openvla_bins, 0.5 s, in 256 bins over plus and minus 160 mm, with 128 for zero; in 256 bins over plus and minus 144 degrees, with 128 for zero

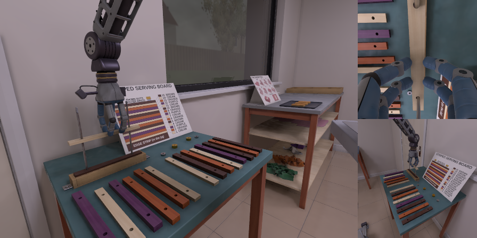R -211 35 567, 4 97 22, -69 -13 71, 16, tips 18 -15 146, 18 17 146, -18 16 145, -18 -16 145. Base. Camera 1132, -4 -97 -23

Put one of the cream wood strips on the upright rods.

130 183 141 128 128 128 2 128 128 128 128 128 128 128 128 128 128 128 128 128 128 128
